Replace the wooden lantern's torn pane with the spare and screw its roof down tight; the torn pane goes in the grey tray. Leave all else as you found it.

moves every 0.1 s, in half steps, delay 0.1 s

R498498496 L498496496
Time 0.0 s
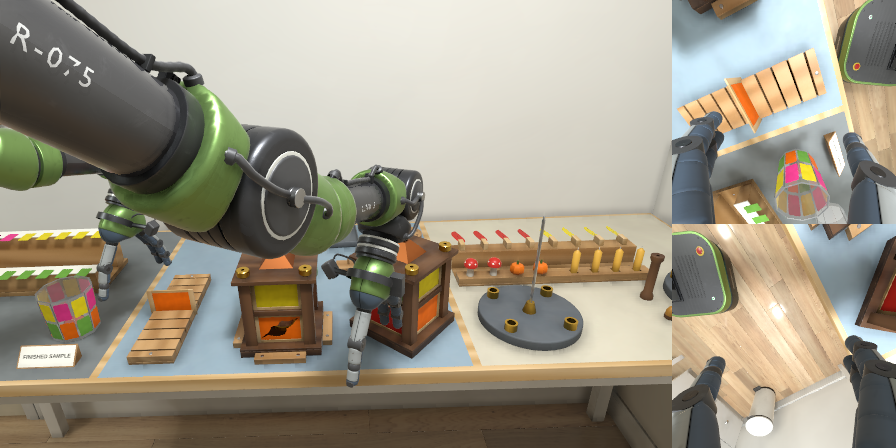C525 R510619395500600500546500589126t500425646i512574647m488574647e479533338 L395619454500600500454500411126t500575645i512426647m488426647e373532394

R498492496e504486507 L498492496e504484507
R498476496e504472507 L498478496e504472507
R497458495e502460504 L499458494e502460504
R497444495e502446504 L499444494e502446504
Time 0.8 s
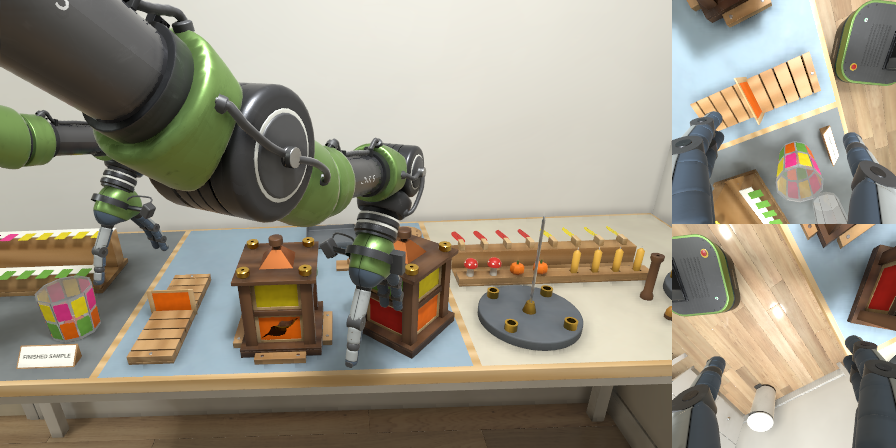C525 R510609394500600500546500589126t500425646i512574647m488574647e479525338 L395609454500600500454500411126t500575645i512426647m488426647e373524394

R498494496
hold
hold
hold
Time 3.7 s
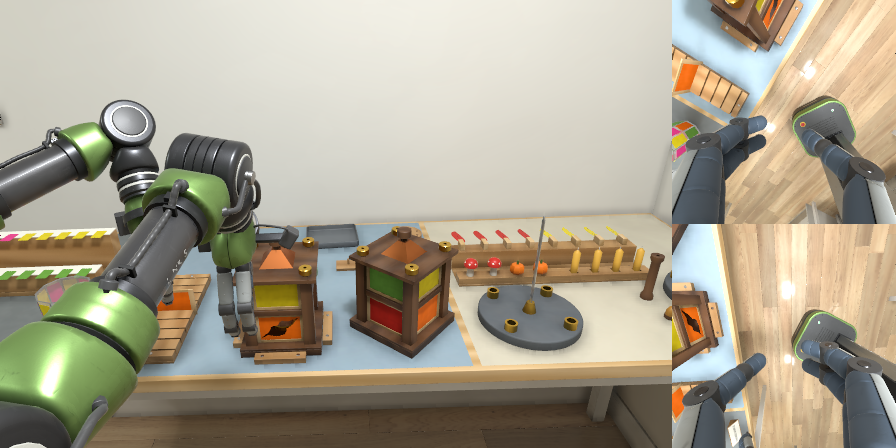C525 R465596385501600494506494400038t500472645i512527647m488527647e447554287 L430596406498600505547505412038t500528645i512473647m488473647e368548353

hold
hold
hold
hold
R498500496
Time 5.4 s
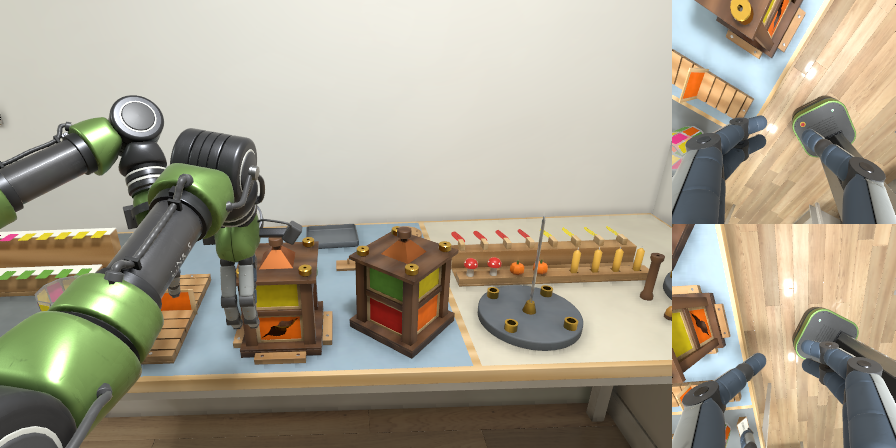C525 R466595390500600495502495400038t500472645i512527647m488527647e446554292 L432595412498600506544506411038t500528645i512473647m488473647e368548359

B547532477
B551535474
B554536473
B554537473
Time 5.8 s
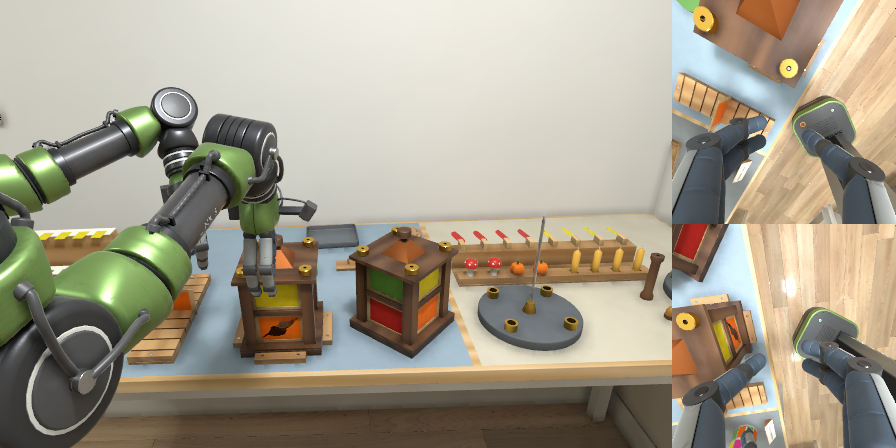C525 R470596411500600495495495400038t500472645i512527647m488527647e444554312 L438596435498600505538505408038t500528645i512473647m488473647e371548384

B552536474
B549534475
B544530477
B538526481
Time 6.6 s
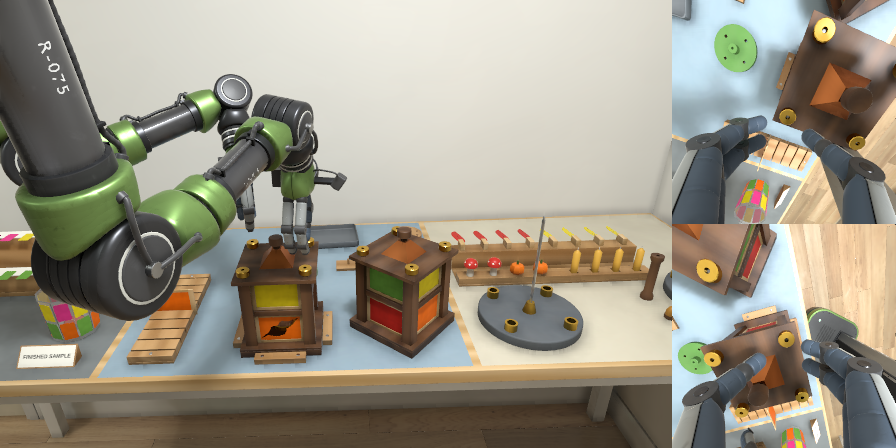C525 R482596442499600495483494402038t500472645i512527647m488527647e443554348 L452596469499600505527505404038t500528645i512473647m488473647e380549429

hold
hold
hold
hold
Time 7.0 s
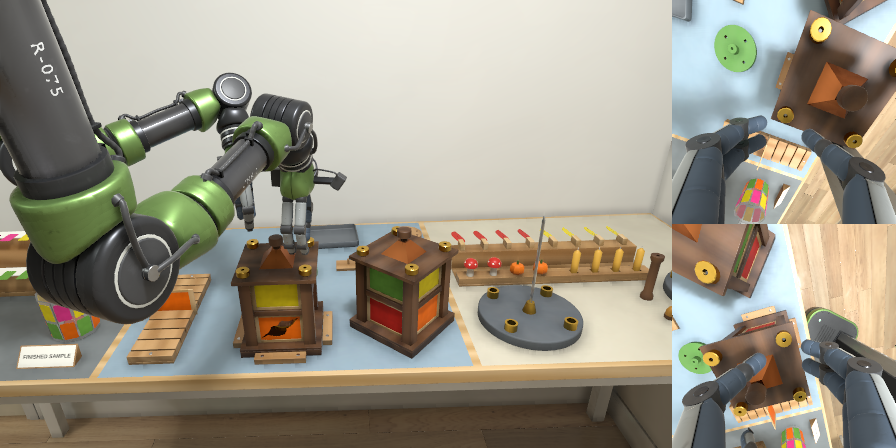C525 R481595440499600495483495402038t500472645i512527647m488527647e443554349 L452595468499600505527506404038t500528645i512473647m488473647e380549430

hold
hold
hold
hold
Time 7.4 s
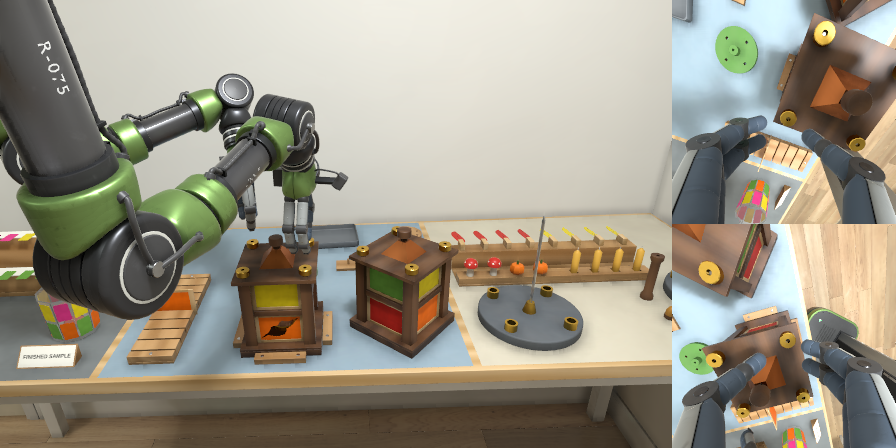C525 R482596442499600495483495402038t500472645i512527647m488527647e443554349 L453596469499600505527505404038t500528645i512473647m488473647e380548430

hold
hold
hold
hold
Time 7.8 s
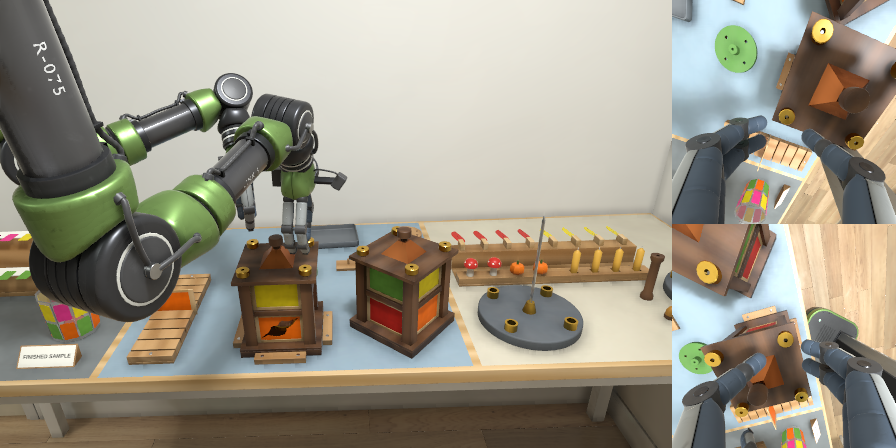C525 R482596441499600495483495402038t500472645i512527647m488527647e443554349 L452596468499600505527505404038t500528645i512473647m488473647e380549430

R500522497t500502500i500498500m500498500 L500514497500504500500t500498500i500502500m500502500
R501542492500502500500t500510498i500492498m500492498 L500530494500508500500t500490497i500508498m500508498
R499554490t500503499i500497499m500497499 L501542492500510500500t500496499i500503499m500503499
R501554492t500510497i500491498m500491498 L499546493500510500500t500489497i500509498m500509498
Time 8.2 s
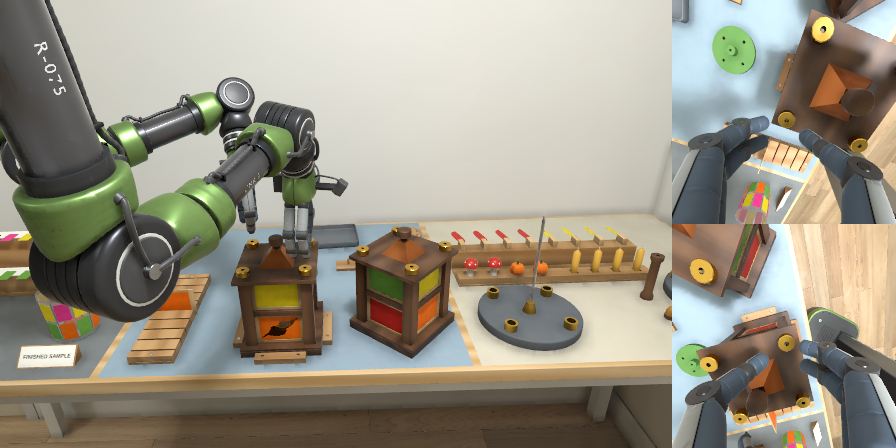C525 R482600441499600495483495402029t500477644i512523646m488523646e443554348 L453599468499600505524505403028t500523644i512477646m488477646e380548430

R500548494t500496501i500503501m500503501 L500544494500508500500t500504502i500497501m500497501
R500542497 L500538497
R499528498t500494502 L499532498
L497528500
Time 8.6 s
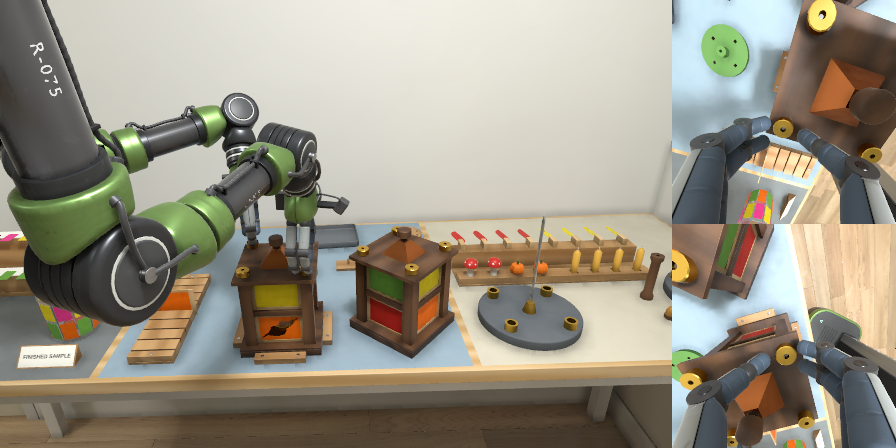C525 R482607440499600495482495402031t500475645i512524646m488524646e443554347 L453605468499600505520505402031t500524645i512477646m488477646e381548430

hold
L497510497
hold
hold
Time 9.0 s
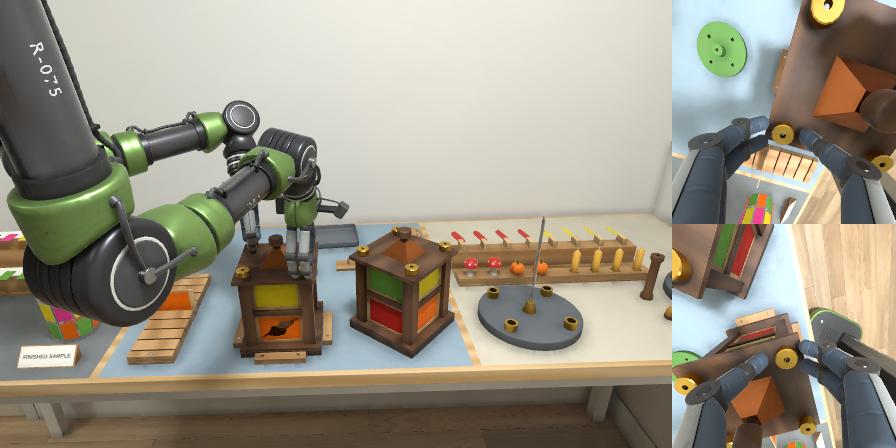C525 R482609440499600495482495402034t500474645i512525646m488525646e443554347 L453608468499600505520505402033t500526646i512475646m488475646e381548430

hold
Rt500504500i500496500m500496500 Lt500496500i500504500m500504500
Rt500512500i500488500m500488500 Lt500488500i500511500m500511500
R499498498500498500500 L499500498500498500500t500488500i500511500m500511500
R499500498t500504499i500497499m500497499 Lt500496498i500503499m500503499
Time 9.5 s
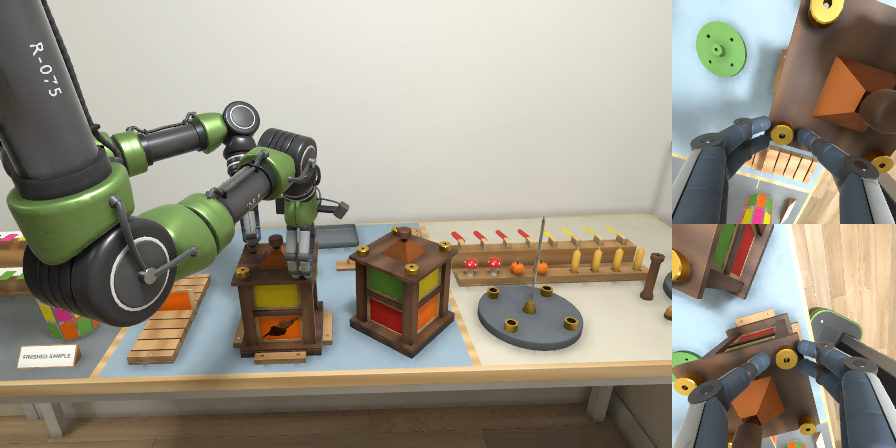C525 R482609440499600495482495402025t500478645i512521647m488521647e443554347 L453609468499600505520505402025t500521646i512479646m488479646e381548430

Rt500513493i500489495m500489495 Lt500485493i500511496m500511496
R500502500500498500500t500526485i500479490m500479490 L499502498501498502500t500473485i500522490m500521490
R500500500497496500500t500532480i500474487m500474487 L500502500503496500500t500467480i500527487m500527487
R499500498497490500500t500530482 L499500498503490500500
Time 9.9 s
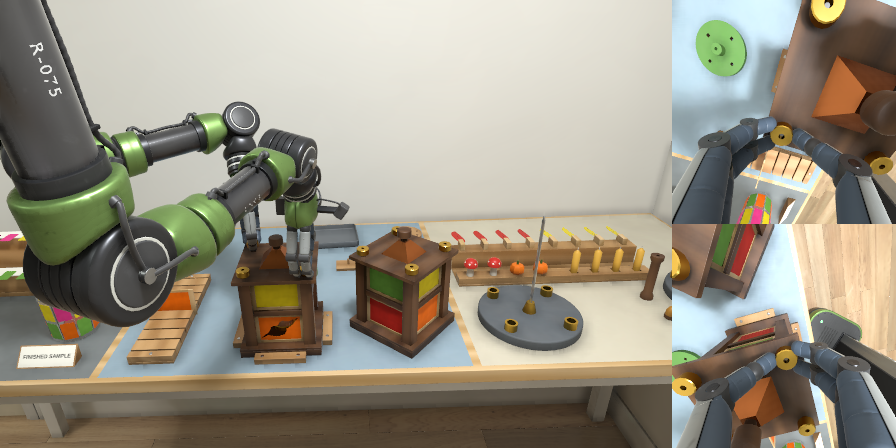C525 R482609440499600495483495402014t500485644i512516646m488516646e443554347 L453609468499600505521505402015t500516644i512484646m488484646e381548430

R499498498497482500500i500474488m500474488 L499500498503482500500i500526487
R499498498498464501500t500529483 L499500498503464500500
R499498498500442500500 L500500500500444500500t500469482
R497498500500416500500 L500500500500418500500
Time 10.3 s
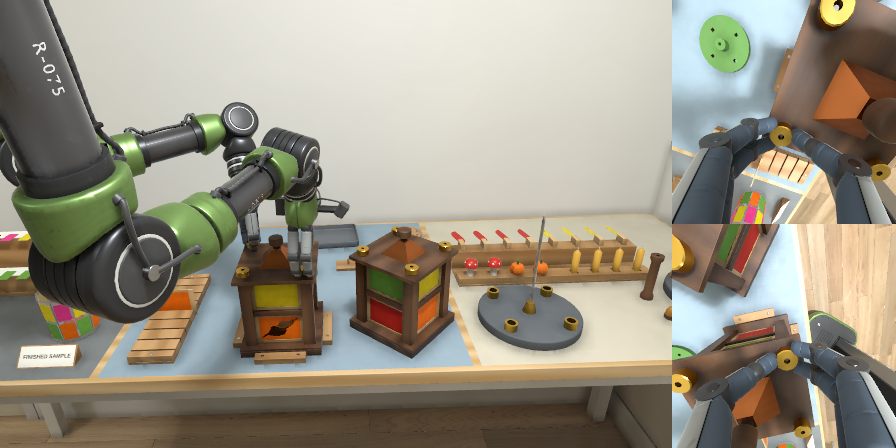C525 R482609440499600493492493401013t500485643i512516645m488516645e443554348 L453609467498600506530507405013t500515643i512484646m488485645e380549429

R497498500503394500500 L500498500500398500500
R496498498501380502500 L501498502500386500500
R496498498501372502500 L501500502499380498500
R496498498501368502500 L501498502500378497500
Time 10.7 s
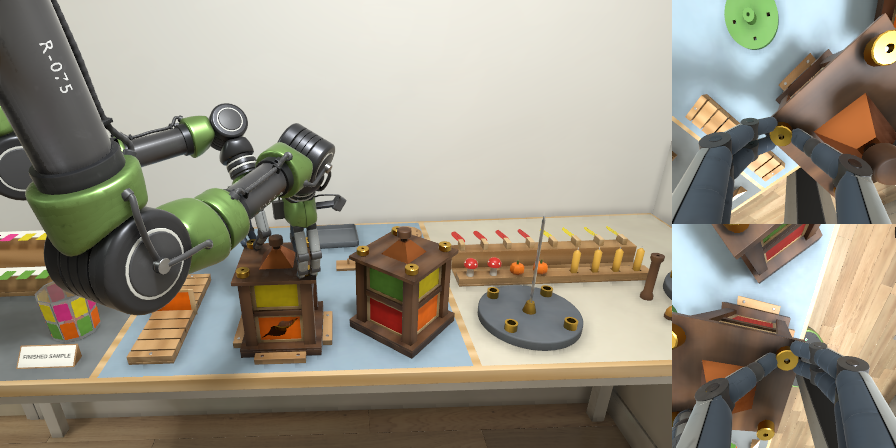C525 R482609440503600493541492409013t500485643i512516645m488516645e446553352 L453609468494600505571507430013t500515643i512484646m488485645e375551425

R497498497503368503500 L500498503500376497500
R499498496501368502500 L500500503502376499500
R499498496501374502500 L498500504500382500500
R499498496500408500500 L497500503502414499500
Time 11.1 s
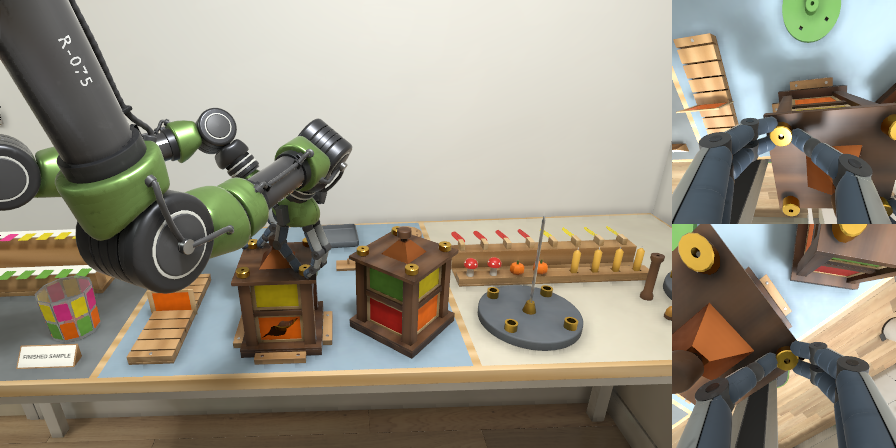C525 R481609440507600497590492457013t500485643i512515645m488516645e450551359 L454609468492600500599507488013t500515643i512484646m488485645e369553421

R499498496498446501500 L498498501502450499500
hold
hold
hold
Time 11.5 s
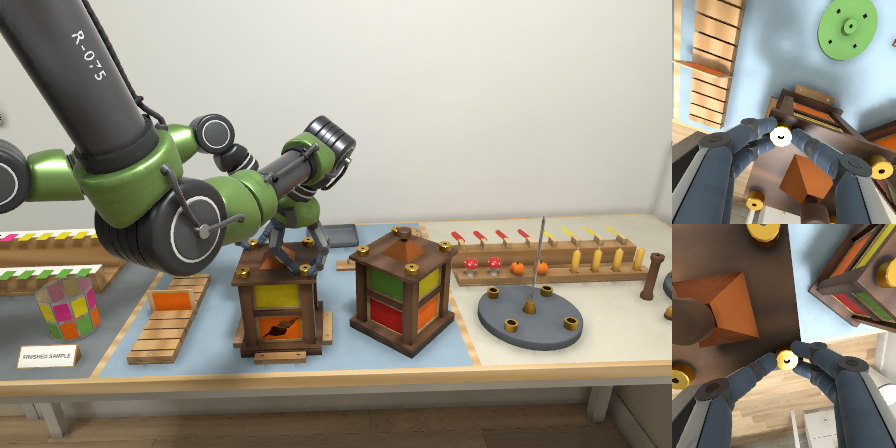C525 R481609439507600500600493495013t500485643i512516645m488516645e452550363 L454609468493600498596507525013t500515643i512484646m488485645e367553418

hold
R499498498501500502500t500523488i500480491m500480491 Lt500476488i500521491m500520491
R499498498501502502500t500508497i500493498m500493498 L497498500502502499500t500492497i500507498m500507498
R499496498500502503500t500499500i500501500m500501500 Lt500501500i500499500m500499500
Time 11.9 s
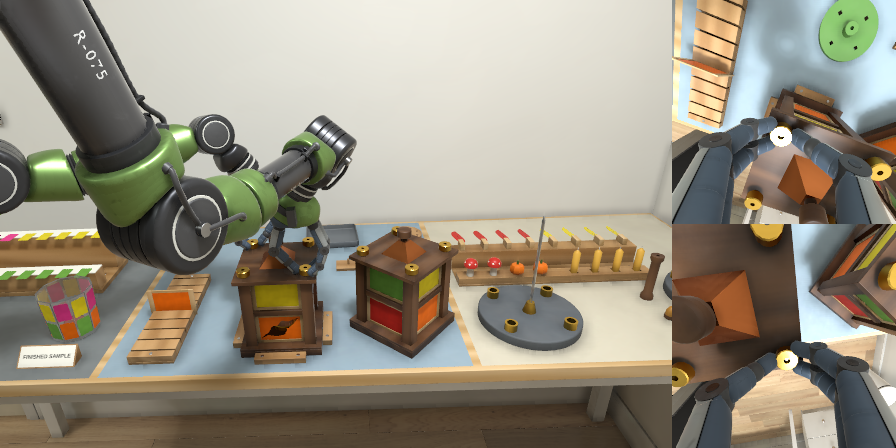C525 R481609439507600500600493496013t500485643i512516645m488516645e452550363 L454609468493600498596507526014t500515644i512484646m488484646e367553418

R499494498500504503500t500498500i500502500m500502500 L497496500502506496500t500502500i500498500m500498500
R499494498500512503500t500498500i500503500m500503500 L497494500502512496500t500502500i500497500m500497500
R499494498500526503500t500497500i500503500m500503500 L498494501500526497500t500503500i500497500m500496500
R497494500501562502500 L499494498500562497500t500506500i500495500m500495500
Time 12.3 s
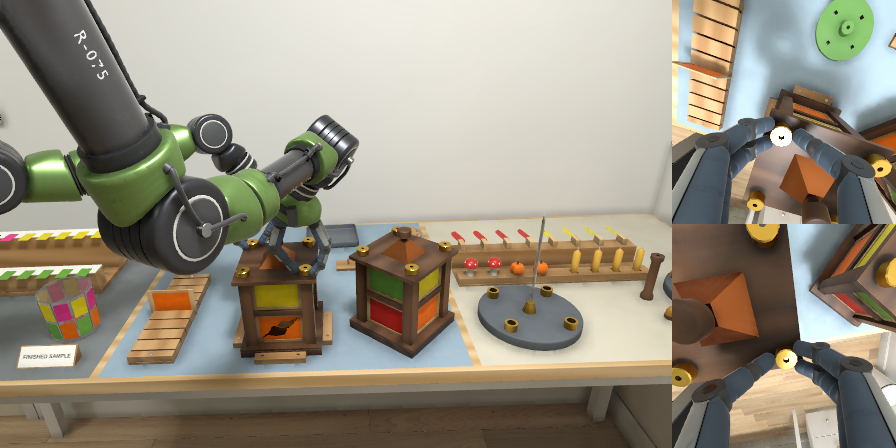C525 R481609439505600499600495492020t500481644i512519646m488519646e453550363 L454609469495600499597505522020t500518644i512481646m488481646e367553418

R497496500501600502500i500502500m500502500 L500496497500600497500t500505501
R497498500501628502500t500497501i500503500m500503500 L500498494500628497500t500504501
R498498501501640502500t500497501 L502498493499640498500
R500498503503644500500t500497501 L503496495499646498500
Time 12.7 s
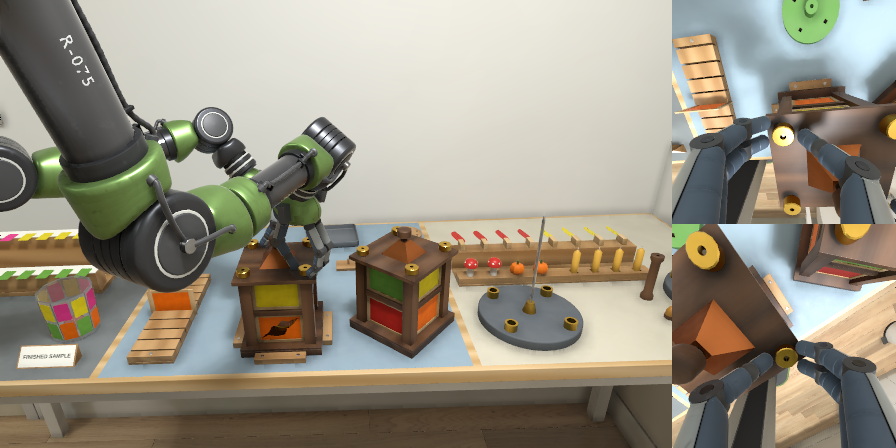C525 R481608440504600497582495444026t500479644i512522646m488522646e450552358 L453608468495600502596505471030t500524645i512477646m488477646e369553420

R500498503503646500500t500497501i500502501m500501501 L500496494499648498500
R501500502502646499500 L497498497499648498500
R503500500502640499500m500501500 L495500497499640498500
R501498502502602499500 L496500495497602500500
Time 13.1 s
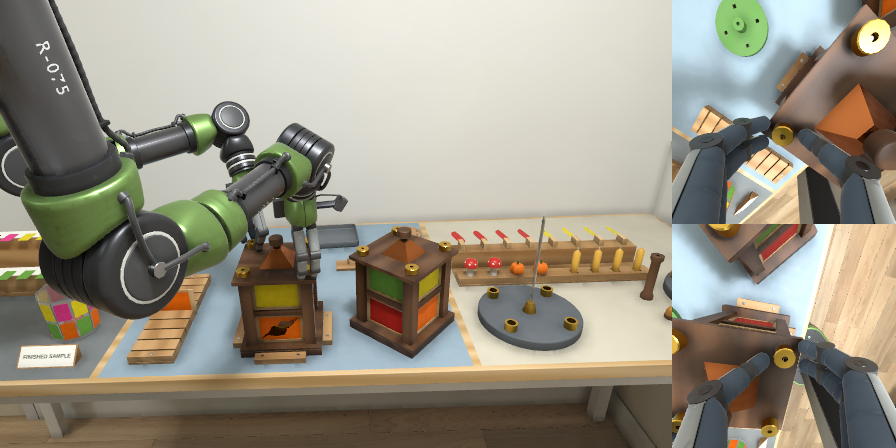C525 R482608440501600494517494402031t500475645i512524647m488524647e445553350 L453608468498600505546506411031t500524645i512477646m488476646e377550427

L496498495498560501500
R498498501502526499500 L497498497
hold
L499498498500502500500
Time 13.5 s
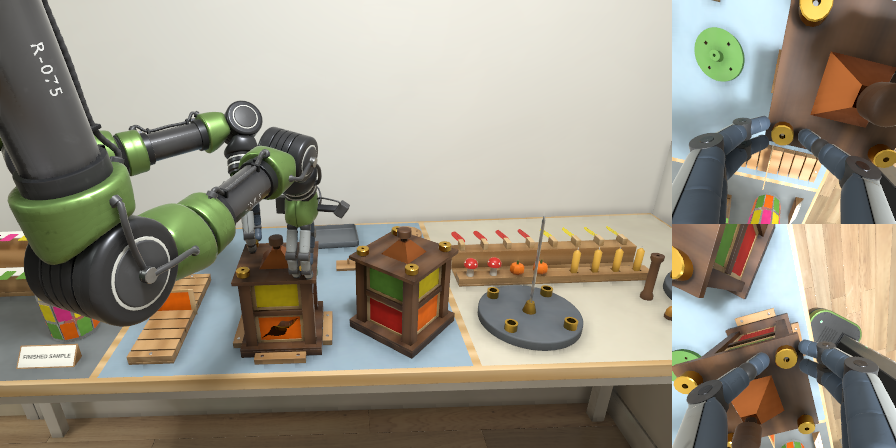C525 R482608440499600495483495402031t500475645i512524647m488524646e443554347 L453608468499600505513505401031t500524645i512477646m488476646e382548430

hold
hold
Rt500504500i500495499m500497500 Lt500497500i500503500m500503500
R499500498500498500500m500491500 L499500498500498500500t500496500i500509500m500509500
R499500498500494500500t500505500i500495500m500494500 L499500498500496500500i500504501m500504501
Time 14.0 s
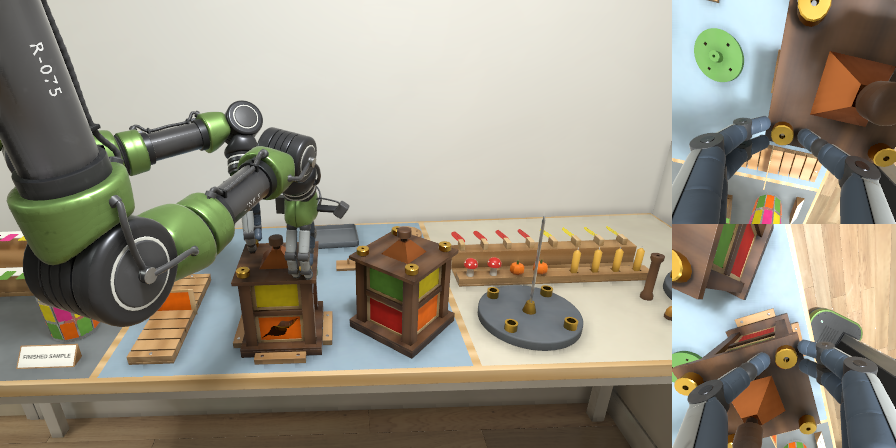C525 R482608440499600495482495402028t500477645i512522647m488523646e443554347 L453608468499600505512505401028t500523645i512478646m488478646e382548431

Rt500504500i500496500m500496500 L497500497500494500500t500496500i500504500m500504500
R499500498501486502500t500504500i500496500m500499500 L497500497499484498500t500496500i500504500m500504500
R499500498503448500500t500500501i500499500 L499500498499448498500t500496501
R497498500503406500500t500504499i500497499m500496499 L500500497499406498500t500499499i500502499m500502499
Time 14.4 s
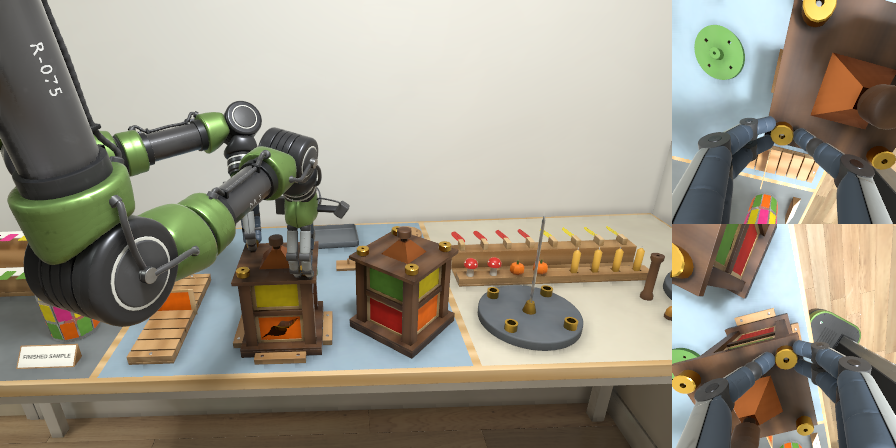C525 R482609440499600495487495401019t500482645i512518647m488518646e443554347 L453608468499600505518505402019t500518645i512483647m488482647e381548430

R496498501503372500500t500510496i500493498m500492498 L500500497499372498500t500492496i500507497m500507497
R494498502504354502500t500516493i500488496m500488496 L503500497499356498500t500485493i500511495m500512495
R493496501503348503500 L503498497499348498500t500484493i500512495m500513495
R494496500503346503500m500489496 L503496500499346498500i500512496
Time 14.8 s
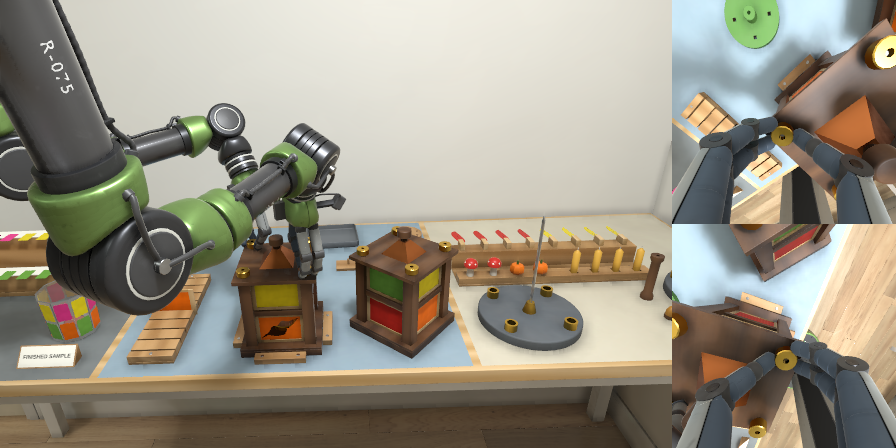C525 R482609440503600495551495414015t500483645i512516646m488516646e446553351 L453609468496600503574505433015t500517644i512485646m488484646e375551426

R495496497501346502500t500512496i500492497m500490497 L501496502502346499500
R496496495501354502500i500491497 L500498503502354499500
R496496495500392500500t500514495i500490497m500488496 L500498503503392497500
Rt500516493i500489496m500487495
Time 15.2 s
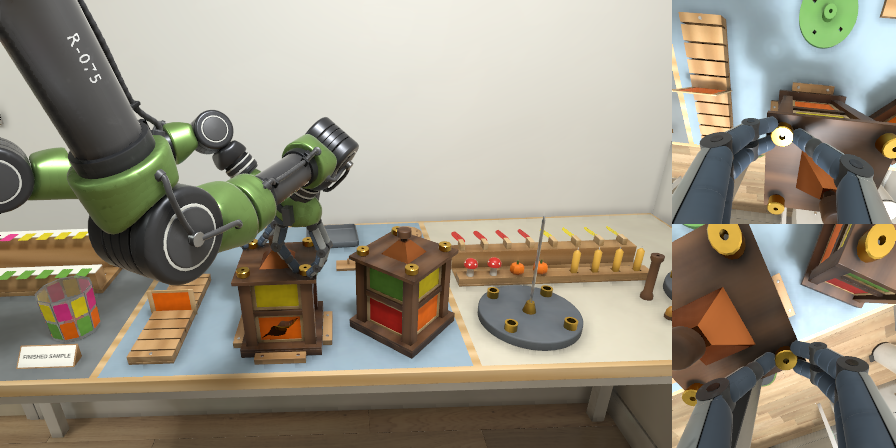C525 R481609440505600499597495478015t500483645i512516646m488516646e451551360 L453609468494600499599506508015t500517644i512485646m488484646e368553419

R497496497500472500500t500511496i500492498m500491497 L500496500
Ri500492497m500490497 L500496500502490499500
hold
hold
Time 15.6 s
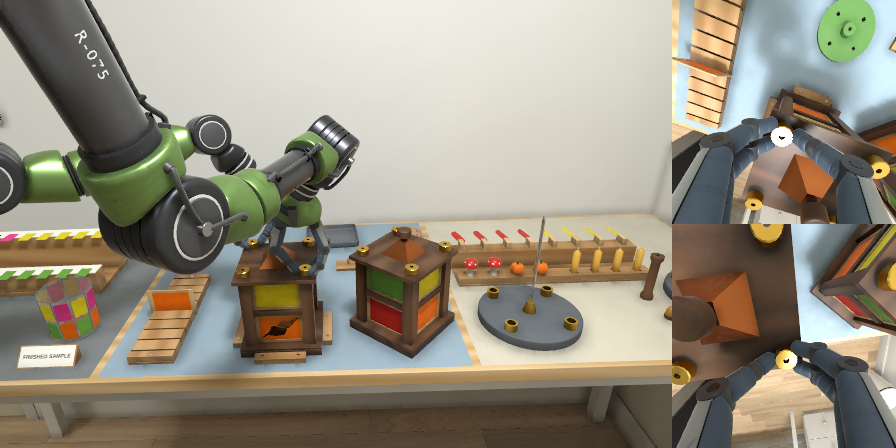C525 R481609439505600500600495496015t500484645i512516646m488517646e453550364 L453609468495600498596505527015t500516644i512485646m488484646e366553418

hold
R497496497500502500500t500508497i500494498m500492498 L500496500500502500500t500489496i500509497m500510497
R497496497500512503500t500503499i500498499m500497499 L500496500500512500500t500496499i500503499m500503499
R497494497500552503500t500499500i500501500m500501500 L499496498502550499500t500501500i500499500m500499500
R497494500500596503500t500498500i500502500m500502500 L500494497500594497500t500502500i500498500m500498500
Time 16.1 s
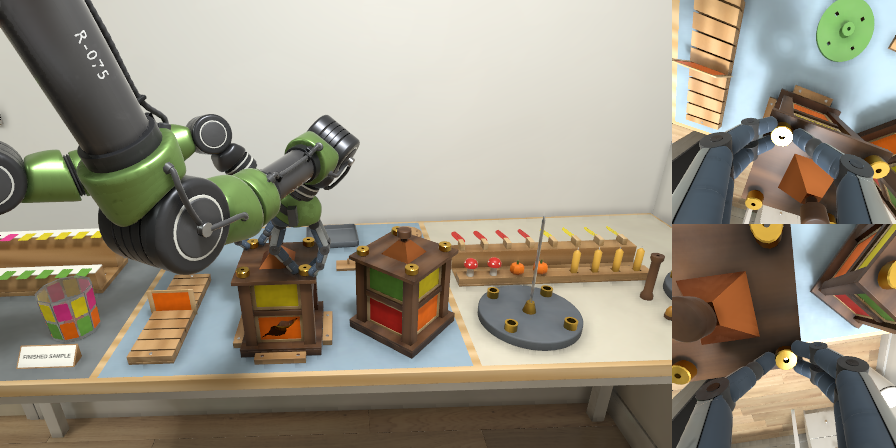C525 R481609439505600500600495493017t500483645i512517646m488517647e453550363 L454609469495600499597505524016t500517644i512484646m488483646e366553418

R498494501501630502500t500497500i500503500m500503500 L500494494500630497500t500503500i500497500m500497500
R498496501500646500500t500497500i500504500m500503500 L502496493497648497500
R498498501502652499500 L500498494497654497500
R500498503502654499500t500498500m500502500 L500498494497656497500i500498500m500498500
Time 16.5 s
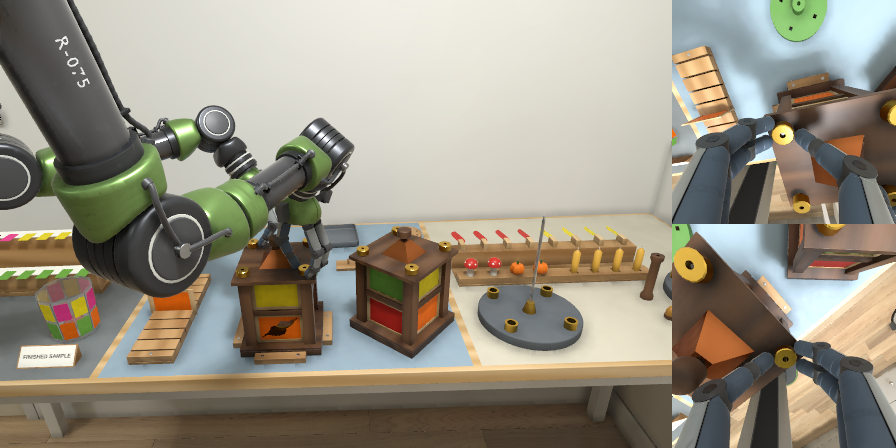C525 R481608440503600496574495433024t500479645i512520646m488520647e449552357 L453608468495600502591506458022t500520644i512481646m488481646e370552421

R501500502502656499500t500498500 L497498497499656498500t500501500i500498500
R503500503502648499500i500501500 L496500495500648500500t500502501i500498500m500498500
R503500503503608500500 L496500495500610500500i500498500
R500498503504562499500 Lt500502501
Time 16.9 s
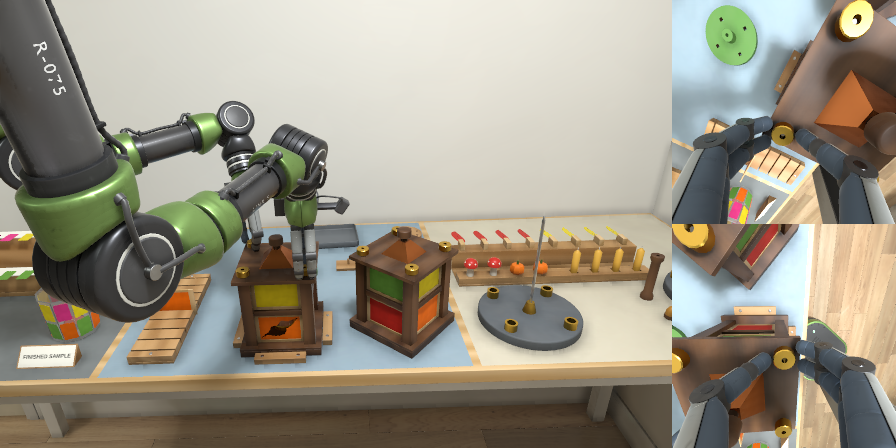C525 R482608440499600494494494400027t500477645i512522647m488522647e443554348 L453609468499600505524506403026t500522645i512479646m488478646e380549430

L497498497
hold
hold
hold
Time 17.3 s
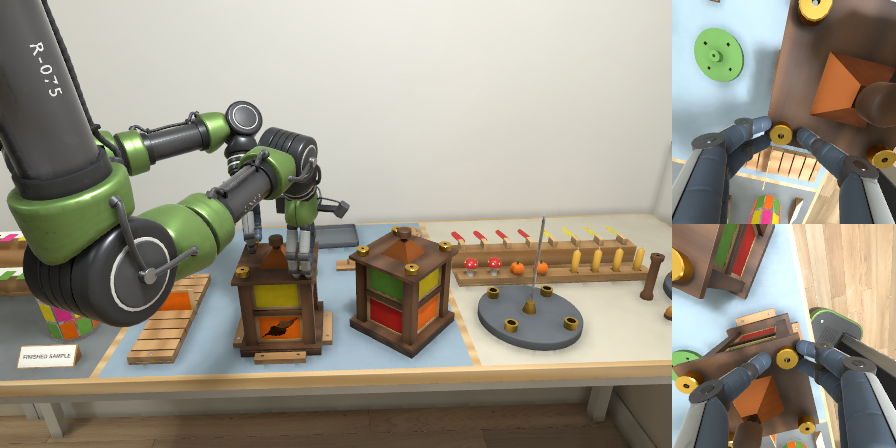C525 R482608440499600495482495402028t500477645i512522647m488522647e443554347 L453608468499600505513505401028t500523645i512478646m488478646e382548430

Rt500504500i500496500m500495500 Lt500496500i500504500m500504500
R499500498500498500500i500495500m500494500 L499498498500498500500t500495500i500505500m500505500
R499500498498496501500t500504500i500495500m500494500 L499498498500496500500t500495500
R500500497500494500500t500504500i500495500m500499499 L497500497500494500500t500495500i500505500m500505500
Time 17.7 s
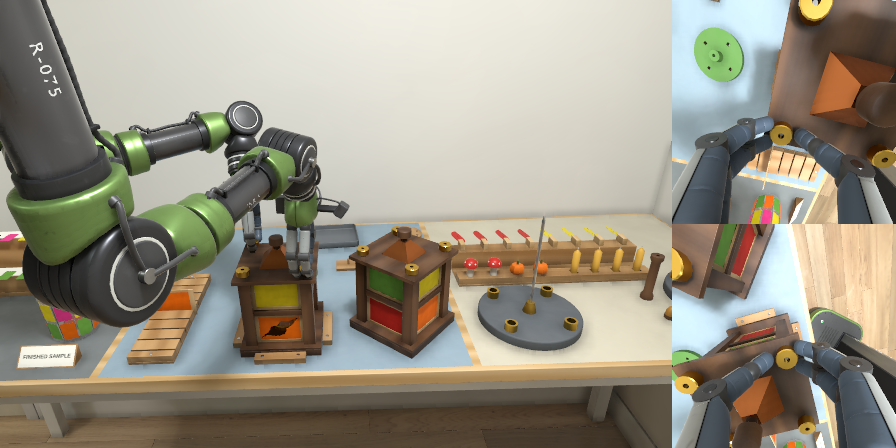C525 R482608440499600495483495402021t500480645i512519647m488519647e443554347 L453608468499600505513505401021t500519645i512481647m488481647e382548430

R500500500500486500500t500502499i500498499m500497498 L497500497500486500500t500498499i500502499m500502499
R499500498502448499500t500507497i500494498m500492497 L497500497499448498500t500493497i500506498m500506498
R497500500503406500500t500512495i500490496m500487496 L500500497499406498500t500486494i500511496m500511496
R496498501503372500500t500511496i500491497m500489497 L500498497499372498500t500484493i500513495m500513495
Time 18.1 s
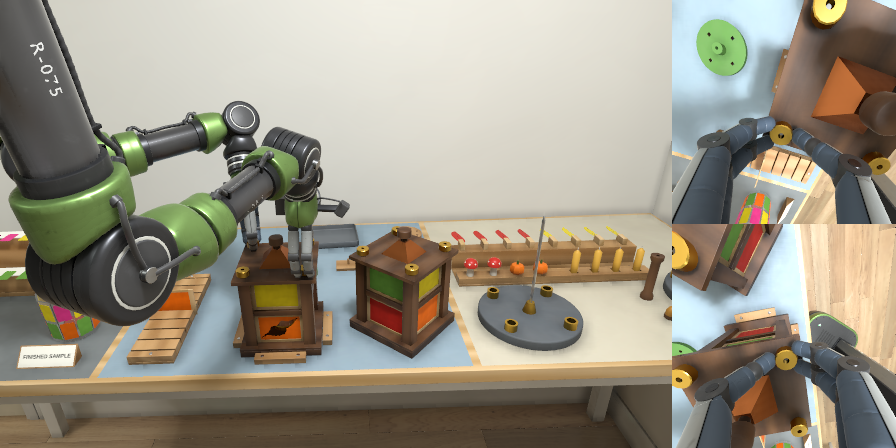C525 R482609440500600495498495400016t500483644i512516646m488517646e443554348 L453609468499600505528505404017t500516645i512482646m488483646e381548430

R496498501503354503500t500512495i500491497m500489496 L502498499499354498500t500484493i500514495m500513495
R494498500503348503500t500514494i500491496m500488495 L502498499499348498500
R494496500503346503500t500515494i500490496m500487495 L500498500499346498500
R495498497501346502500 L498498501502346499500
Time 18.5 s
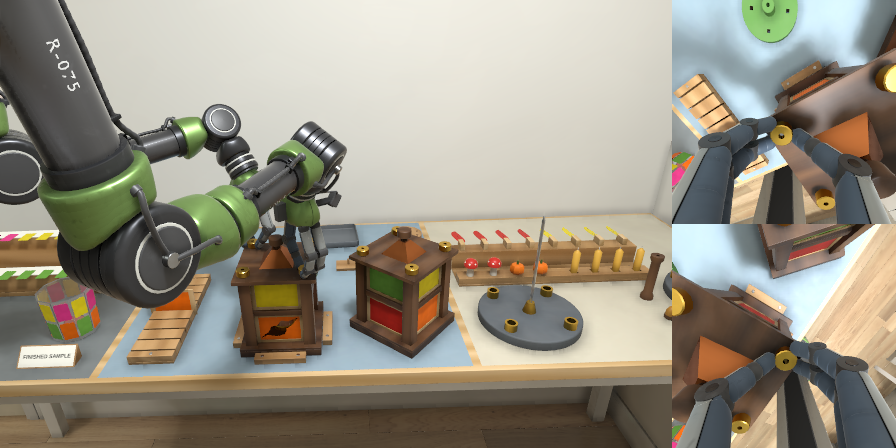C525 R482609440503600496567494426015t500483644i512515646m488516646e447553353 L454609468495600502587505450015t500516644i512483646m488484646e373551424

R496498495501352502500 L500498503502354499500
R498498494501390502500 L500498503502392499500
hold
R497498497498472501500
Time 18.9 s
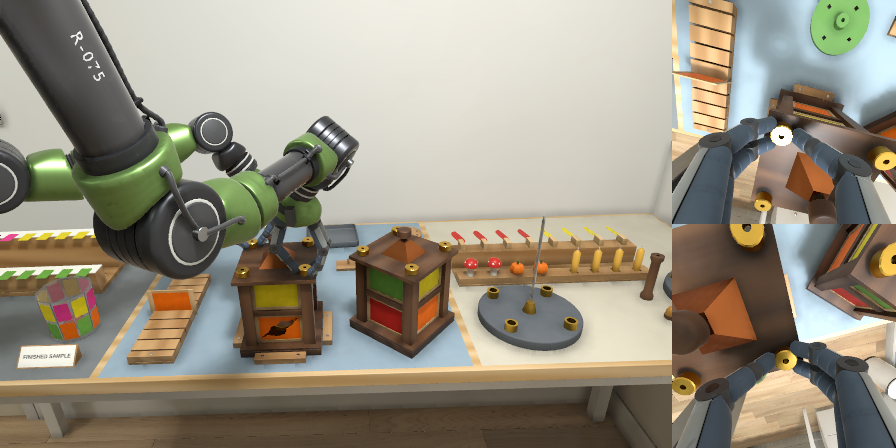C525 R481609440505600500599495489015t500483644i512515646m488516646e452550362 L454609468494600498598506519015t500516644i512484646m488484646e367553419

Rt500512495i500492497m500489496
Rt500509496i500494498m500491497 L500498500502496499500
Rt500510496
Rt500509497
